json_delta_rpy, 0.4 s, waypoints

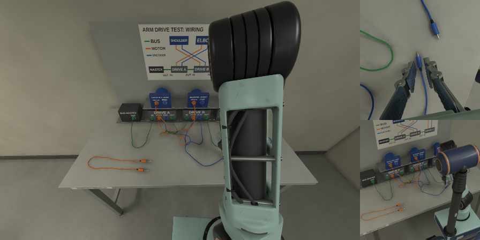R 409 -103 54, 16 -23 -96, -82 -57 0, 21. Base. Camera 2 138 664, 74 3 -67, 4 -100 0

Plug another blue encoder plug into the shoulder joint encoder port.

{"arm": {"position": {"x": 3.5, "y": 2.0, "z": -26.1}, "rotation": {"roll": 0.0, "pitch": 0.0, "yaw": -2.5}}}
